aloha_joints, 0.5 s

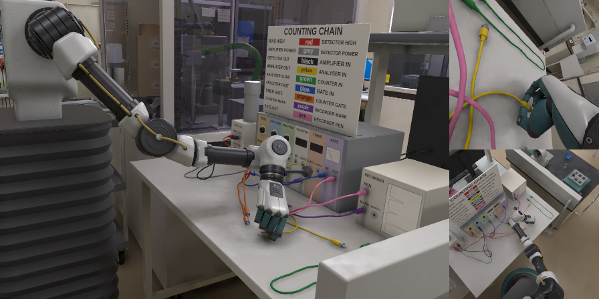R joints 34 20 47 -19 -100 91, 421 -512 801, -25 9 -97, -34 -94 0, 2, tips 18 34 106, 19 57 109, 7 45 62, -10 43 56, -22 42 51. Torso joints 380. Base. Camera -116 -1188 1266, 49 83 -27, 86 -50 3
[0.602, 0.348, 0.818, -0.337, -1.739, 1.585, 0.02, 0.018, 0.034, 0.106, 0.019, 0.057, 0.109, 0.007, 0.045, 0.062, -0.010, 0.043, 0.056, -0.022, 0.042, 0.051, 0.380, 0.000, 0.000, 0.000]

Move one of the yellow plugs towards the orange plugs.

[0.581, 0.348, 0.847, -0.331, -1.750, 1.585, 0.00, 0.018, 0.036, 0.105, 0.019, 0.055, 0.108, 0.007, 0.045, 0.062, -0.011, 0.043, 0.055, -0.021, 0.041, 0.051, 0.380, 0.000, 0.000, 0.000]
